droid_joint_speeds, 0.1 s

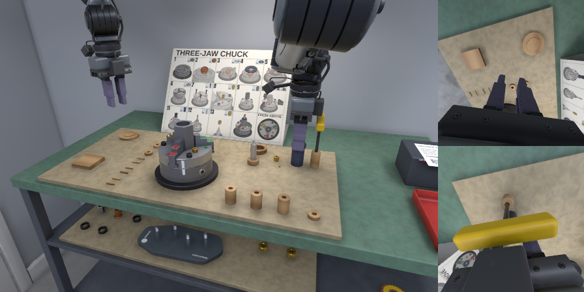R joints -4 -7 -10 81 34 -76 65, 381 -171 77, 0 0 -100, -100 -2 0, 37. L joints 66 58 -116 104 -47 -22 16, 331 331 160, 0 0 -100, 92 -40 0, 24. Torso joints 786. Base. Camera -302 -206 382, 85 31 -43, 34 -94 -2

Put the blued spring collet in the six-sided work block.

[-0.06, 0.20, -0.35, 0.39, 0.29, -0.36, 0.03, 1.00, 0.00, 0.00, 0.00, 0.00, 0.00, 0.00, 0.00, 0.75, 0.000, 0.000, 0.000, 0.00]
